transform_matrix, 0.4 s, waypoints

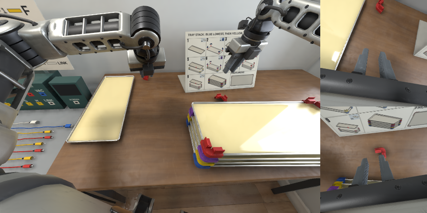R 630 -127 1052, 19 12 -97, 52 -85 0, 24. L 489 193 1054, 51 27 -82, 47 -88 0, 24. Base. Camera 117 24 1281, 67 21 -71, 29 -96 0
right matrix: 0.831 0.521 0.193 0.630 0.508 -0.854 0.116 -0.127 0.226 0.001 -0.974 1.052; gripper: 0.024
left matrix: 0.723 0.468 0.509 0.489 0.384 -0.884 0.268 0.193 0.575 0.002 -0.818 1.054; gripper: 0.024
base: 0.000 0.000 0.000

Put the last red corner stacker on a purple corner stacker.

right matrix: 0.832 0.521 0.193 0.631 0.508 -0.854 0.115 -0.125 0.224 0.002 -0.974 1.051
left matrix: 0.723 0.468 0.509 0.489 0.384 -0.884 0.267 0.194 0.575 0.003 -0.818 1.054
base: 0.002 0.000 -0.054
